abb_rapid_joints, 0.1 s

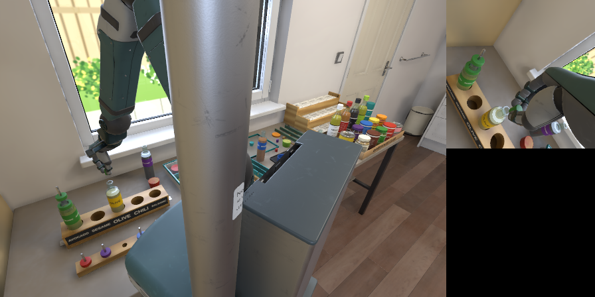R joints -3 21 132 -10 -1, 523 36 1050, 0 -1 -100, 100 5 0, 7, tips 15 36 124, 22 57 125, 4 57 125. Torso joints 768. Base. Camera -153 281 1518, 51 -68 -53, -79 -61 2
MoveAbsJ [-2.6,20.7,131.9,-9.5,-0.7], vmax, fine, tool0;
g_MoveTo 6.6;
Set_thumb [15.4,35.6,123.9];
Set_index [21.8,57.2,124.9];
Set_middle [4.3,57.1,125.3];
Set_torso [768.4];
Set_base [0.0,0.0,0.0];

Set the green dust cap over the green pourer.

MoveAbsJ [-8.8,23.4,124.0,-4.6,0.1], vmax, fine, tool0;
g_MoveTo 0.0;
Set_thumb [16.5,46.2,120.5];
Set_index [20.4,50.5,122.7];
Set_middle [3.9,53.6,123.0];
